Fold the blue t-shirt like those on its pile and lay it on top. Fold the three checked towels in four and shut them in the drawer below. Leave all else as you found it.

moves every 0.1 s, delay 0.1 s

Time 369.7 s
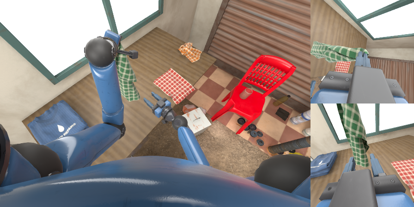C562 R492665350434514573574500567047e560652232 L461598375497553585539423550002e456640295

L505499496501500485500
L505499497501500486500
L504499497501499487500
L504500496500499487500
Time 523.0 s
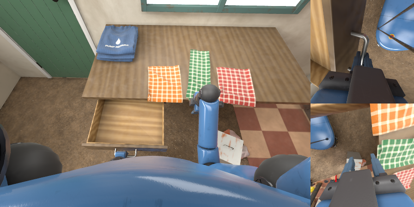C562 R556673335501598521505479598050e555652252 L458712277502593537497537407012e397628212

hold
L499500499499500501510
hold
L499500499500501501516
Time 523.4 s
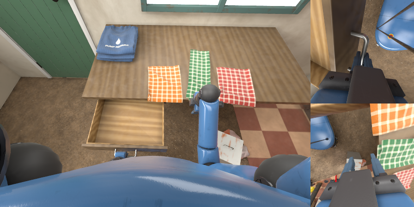C562 R556673335501598521505479598050e555652252 L458712277502593536497536407012e398628211

hold
hold
L501499501500500501500
hold
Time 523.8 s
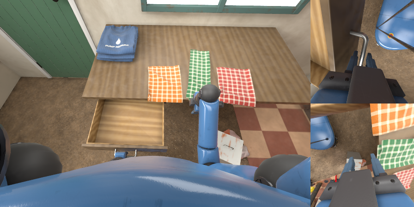C562 R556673336501598521505479598050e556652252 L458712277502593536497536407028e397628213

L501495499
L500489496500500500504
L500484495
L500481495
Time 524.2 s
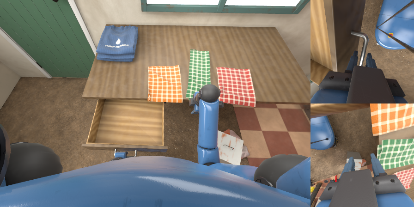C562 R556673336501598521505479598050e555652252 L458709276501593536496536407028e392626218

L500482497499500500500
L501484499498500500500
L501485500497500500500
L501485500497500500500
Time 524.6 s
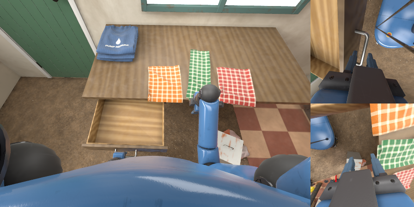C562 R556673335501598521505479598050e556652252 L459701275501594534496534406032e393625214

L501485501498499500500
L501485503498499499504
L502486506497500500500
L503486510498500500507
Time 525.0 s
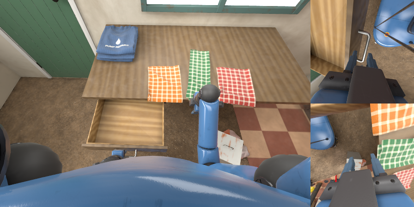C562 R556673335501598521505479598050e556652252 L459695276502595530498530405032e401626205

L506486519
L507488529500500500504
L508488538
L509488542
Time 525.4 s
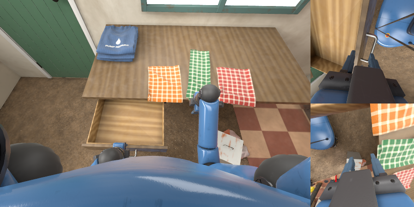C562 R556673336501598521505479598050e556652252 L461689286502596529497529404042e420635203

L510488542
L510488542500499500503
L511488542
L512487544
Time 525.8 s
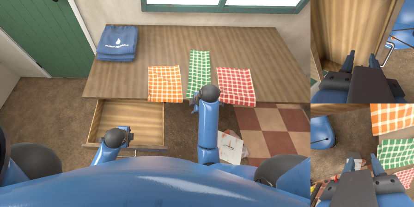C562 R556673335501598521505479598050e556652252 L466684305501596529498529404045e434647219

R499499504 L513487546501500500500
R497499510499499500500 L513487547501500500503
R494498517 L514488547
R492498524498499500500 L515489547501499500500
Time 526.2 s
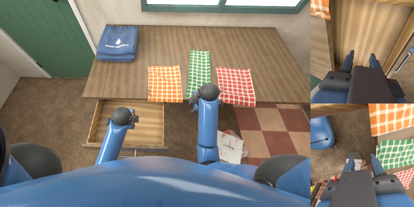C562 R555673339501598521504479598050e555652257 L472678325501595530498530405048e445652241

R490497530 L514491546
R489496533499500500500 L514493544
R489496534499500500500 L514495542
R489497533499499500500 L514497540499500500503
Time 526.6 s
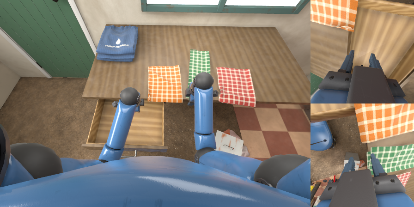C562 R551671352501598518504482598050e554649271 L478675345501595530499530405048e453652261

R490498530499499500500 L513499537496500500500
R491499527498499500500 L513499534494500500500
R491501525497500500500 L513499532493500500500
R491501523496500500500 L513500530493500500500
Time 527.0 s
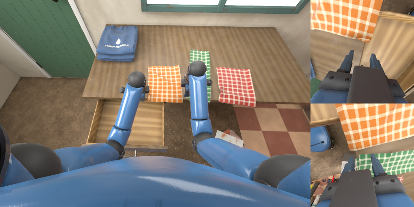C562 R546671365501599515502485599050e552643284 L484674361501597523499523403051e459647280

R492501522496499500500 L512500528494500500500
R492502521496499500500 L511500527495500500500
R493503520496500500500 L511500525495500500500
R493503519497500500500 L511500523495500500500
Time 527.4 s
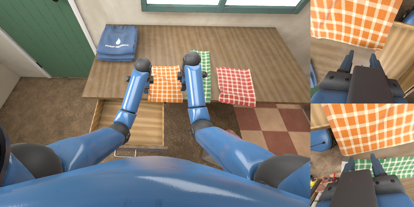C562 R543672375501600508502492600050e550637295 L489675373500599514499514401051e464639295

R493503518497500501500 L510499522495500500500
R493503517497500501500 L509499520495500500500
R494503516498499500500 L509500517495500500500
R494503515498499500500 L508500516496500500500
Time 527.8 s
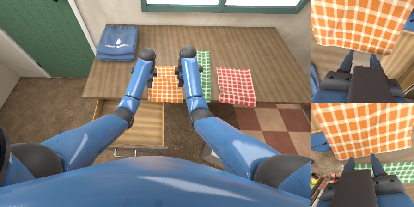C562 R540674383500600503502497600050e549630304 L494675383500600505499505400051e468629306

R495503513498500500500 L507500514497500500500
R496502511498500500500 L506500512497500500500
R498501506 L504499507
hold
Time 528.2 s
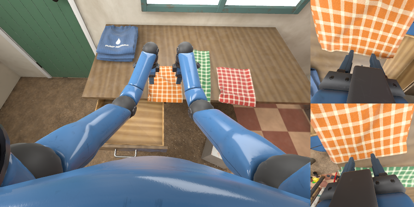C562 R538675388500600500501500600050e548624309 L497675388500600500499500400051e471622313

R500499500
hold
R500500500 L500500500
R501504500 L500505501
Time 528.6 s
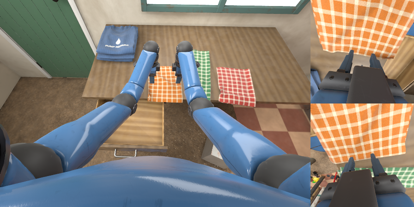C562 R538675388500600500501500600050e548624310 L497675389500600500499500400051e471622314

R502509499 L500509501
R502512499500501500500 L500512501
R502513499 L500513501500501500500
R502513499500501500500 L499513500
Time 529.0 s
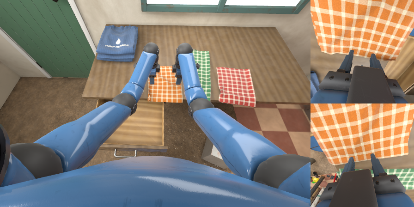C562 R539679388500600500502500600050e548625309 L497679389500600500498500400051e471622314

R502512499500501500500 L499513500500501500500
R501511499500501500500 L500512500
R500510500 L500509500
R500508500 L500507500
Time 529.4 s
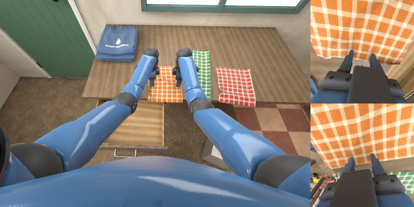C562 R539685388500600500503500600050e548625309 L497685389500600500497500400051e471621314

R500505500 L500505499
L500502500
hold
L500502500
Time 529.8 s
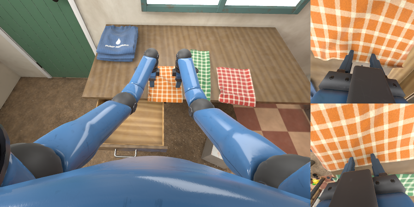C562 R539686388500600500503500600050e548625309 L497686390500600500497500400051e471621315

L500502499500500500497
L500502499500500500490
L500502500500500499490
L500502500500500499505
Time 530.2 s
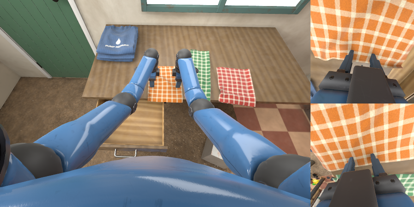C562 R539686388500600500503500600050e548625309 L497686390500600500497500400042e471621314

L500502499500500500509
hold
hold
L500502500
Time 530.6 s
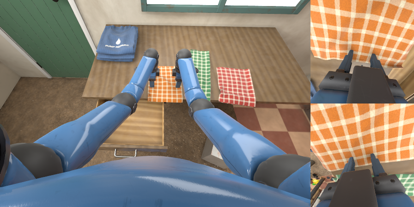C562 R539686388500600500503500600050e548625309 L497686390500600500497500400051e471621314

hold
R500501500500500500490 L500502500500500500490
R500501500500500500490 L500502500500500500490
R500501500500500500490
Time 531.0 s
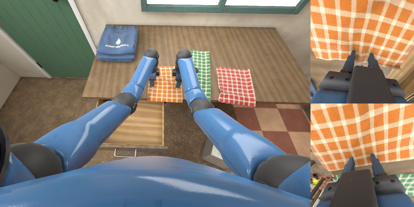C562 R539686388500600500503500600050e548625309 L497686390500600500497500400041e471621314

hold
hold
hold
R500501500500500500492 L500502500500500500490
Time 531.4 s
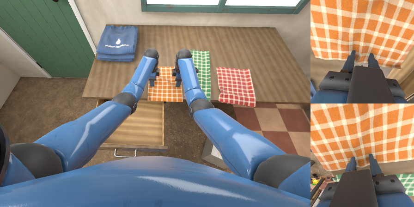C562 R539686388500600500503500600040e548625309 L497686390500600500497500400041e471621314

L500502500500500500490
R500501500500500500492
hold
hold
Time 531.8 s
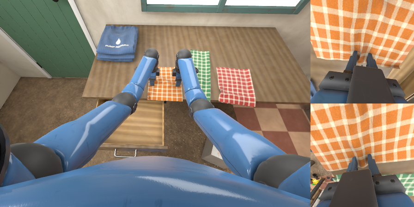C562 R539686388500600500503500600033e548625309 L497686390500600501497501400031e471621314

hold
R500501500500500500490 L500502499499500500493
R500501500500500500490
hold
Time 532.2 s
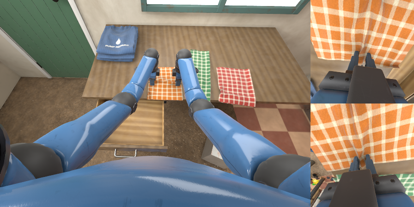C562 R539686388500600500503500600023e548626309 L497686390500600500497500400024e471621315

hold
R500501500500500500492 L499502499500500500490
L499502499500500500490
hold
L500502500
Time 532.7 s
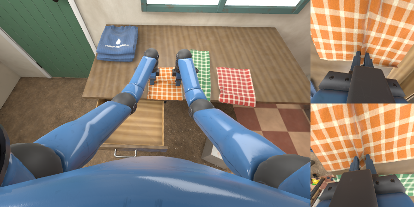C562 R539686388500600500503500600019e548626309 L497686390500600500497500400015e471621314

hold
hold
R500501500500500500493 L500502499500500500494
hold
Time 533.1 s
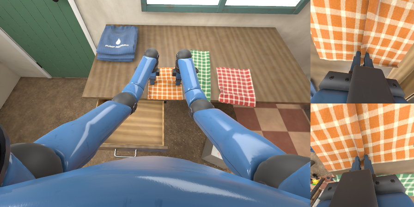C562 R539686388500600500503500600010e548626309 L497686390500600500497500400015e471621314

L500502500500500500494
R500501501
hold
hold
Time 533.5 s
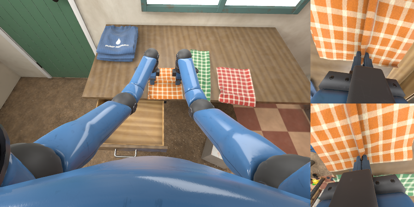C562 R539686388500600500503500600006e548626309 L497686390500600501497501400012e471621314

R500501500500500500495 L499502500499500500494
hold
hold
hold
R500501501 L500502499
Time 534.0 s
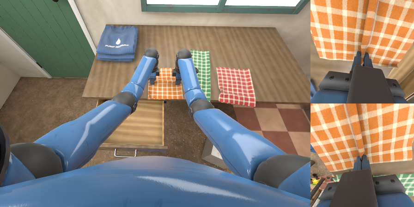C562 R539686388500600500503500600004e548626309 L497686390500600500497500400012e471621315

hold
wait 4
R500496500 L500497499500500500500
R500491500 L499492499501500500500
R500487501501500500500 L500487500
